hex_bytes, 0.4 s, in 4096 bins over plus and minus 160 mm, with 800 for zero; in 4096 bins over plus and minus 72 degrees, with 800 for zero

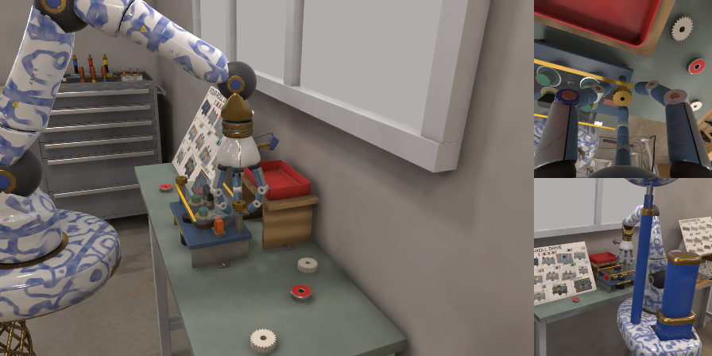R -51 372 791, 1 100 0, 15 0 -99, 40, tips 0 -28 147, 24 14 147, -24 14 147. Base. Camera 502, 1 37 93, 100 -2 0

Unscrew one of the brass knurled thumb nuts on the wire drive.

7FD8028068017F5DBECFE8008658097BC7D580685C7C8800800800800
